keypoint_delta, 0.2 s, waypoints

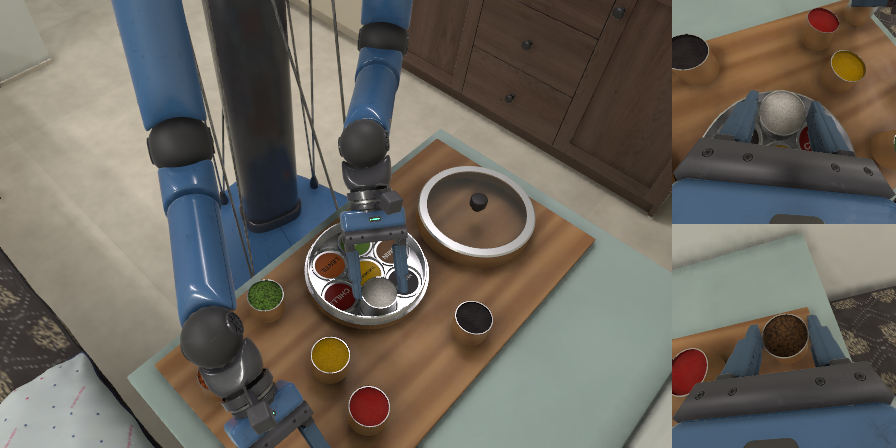R -24 771 175, 54 58 -61, -75 0 -66, 56. L 76 765 457, 12 64 -76, -99 1 -15, 61. Camera 1613, 1 80 60, 100 -1 0

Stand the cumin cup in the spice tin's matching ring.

R500500500491501492509501508 L500500500490500499510500502
